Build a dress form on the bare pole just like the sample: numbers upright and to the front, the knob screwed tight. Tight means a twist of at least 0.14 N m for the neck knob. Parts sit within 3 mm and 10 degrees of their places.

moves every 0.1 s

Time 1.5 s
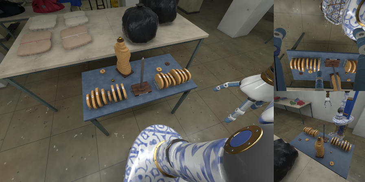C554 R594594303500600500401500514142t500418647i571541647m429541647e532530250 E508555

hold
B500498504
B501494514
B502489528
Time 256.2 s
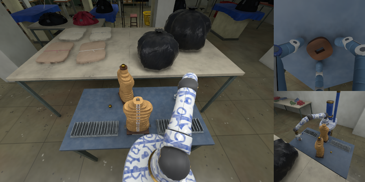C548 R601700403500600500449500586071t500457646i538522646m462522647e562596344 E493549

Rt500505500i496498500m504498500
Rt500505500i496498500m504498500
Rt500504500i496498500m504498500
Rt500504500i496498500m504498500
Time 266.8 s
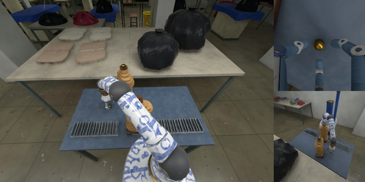C548 R437692382500600500411500455056t500464647i531518647m469518647e479585327 E493549

R500505501
R500511501
R500514501
R500512500
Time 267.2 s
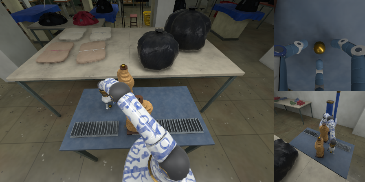C548 R437697382500600500411500455056t500464647i531518647m469518647e479588328 E493549

R500506500
R500502500
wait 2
R500500500
R500502500
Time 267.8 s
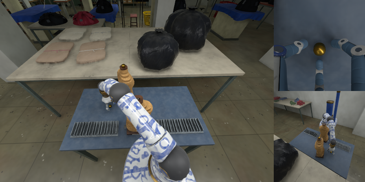C548 R437698382500600500411500455056t500464647i531518647m469518647e478590328 E493549

R500504500
R500505500
R500505500
R500500500
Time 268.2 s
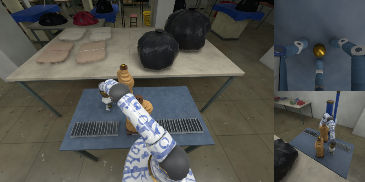C548 R437700382500600500411500455056t500464647i531518647m469518647e478591329 E493549

hold
hold
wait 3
R501499500m500500499
R501498500t500504500i498499500m503498500
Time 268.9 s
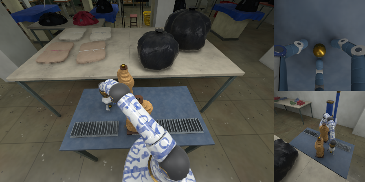C548 R437700382500600500411500455056t500464647i531518647m469518647e478590329 E493549

Rt500506500i496497500m505497500
Rt500506500i496497500
Rt500506500i496497500m504497500
Rt500506500i495498500m505497500
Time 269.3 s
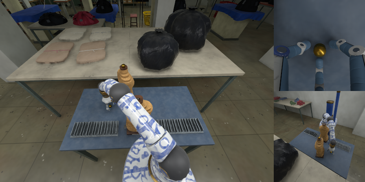C548 R437699382500600500411500455044t500471647i527515647m473515647e478590329 E493549

Rt500506500i495498500
Rt500506500i495498500m505498500
Rt500506500i496497500m505497500
Rt500506500i496497500m505497500
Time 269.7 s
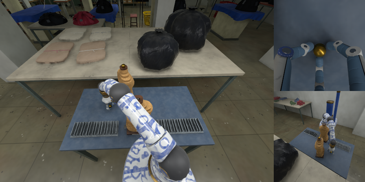C548 R437699382500600500411500455031t500479647i521513647m479512647e478590329 E493549

Rt500506500i496497500m505497500
Rt500506500i495497500m505497500
Rt500500499i498499500m500500499
Rt500506497i493496497m507496496
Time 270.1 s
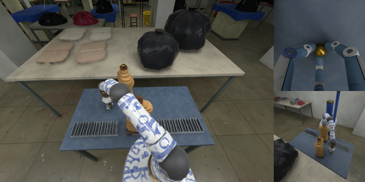C548 R437699382500600500411500455025t500482648i519511647m481511648e478590329 E493549

Rt500511494i488493493m513492493
hold
Rt500510496
Rt500509496
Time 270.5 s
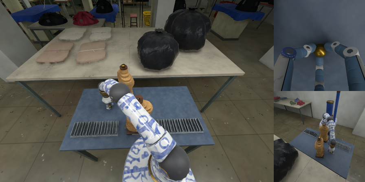C548 R437699382500600500411500455022t500484646i517510646m482511646e478590329 E493549

Ri489494495
hold
R500498500
R500493499
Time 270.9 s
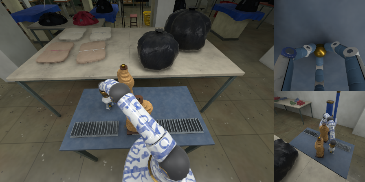C548 R437699382500600500411500455022t500484646i517510646m482511646e478590329 E493549

R501486499
R503474497500498499500
R506462495500497497500t500510496i488493494m513492494
R511452489501495495500t500511495i487492493m515491493
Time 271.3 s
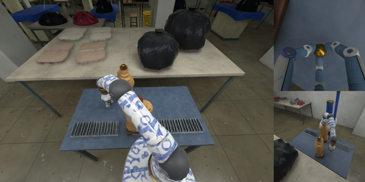C548 R439686380503600501412503452022t500484646i517510646m482510646e480582326 E493549

R516446485501492494500t500512494i485491492m516490492
R520443482500491493500t500513494i484491492m517490491
R523442481500490493500
R525442480499489493500
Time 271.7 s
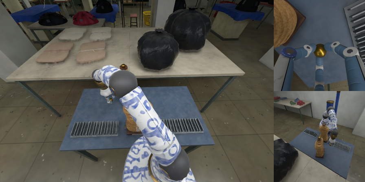C548 R448661373511599504421511440022t500484646i517510646m483511646e486563316 E493549

R527443480499490494500
R529444481498490496500e523466472
R532445482498490497500e527469473
R534446483497490498500e531471475
